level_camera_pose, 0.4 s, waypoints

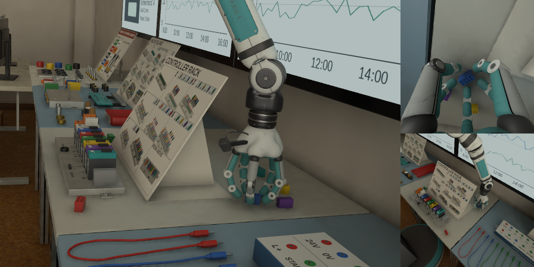R 147 358 971, 0 100 0, 26 0 96, 46, tips 0 -31 146, 29 -9 147, 18 25 146, -18 25 147, -29 -9 147. Base. Camera 1160, 2 24 97, 100 -9 0
R537589493500600500526500596046t500500500i500500500m500500500r500500500l500500500 B500500500

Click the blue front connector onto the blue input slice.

R537589493500600500526500596034t500506500i493502500m496494500r504494500l508503500
